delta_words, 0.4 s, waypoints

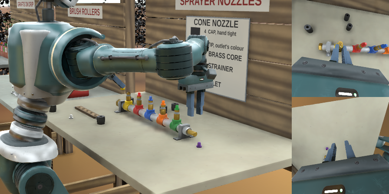R 156 330 1309, 0 100 1, -79 0 -62, 28. L -110 360 1917, 65 70 29, 40 1 -92, 11. Base. Camera 499, 0 21 98, 100 0 0

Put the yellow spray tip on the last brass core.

R right 0 tipaway 0 L right 23 down 5 away 8 close 11 B500500500
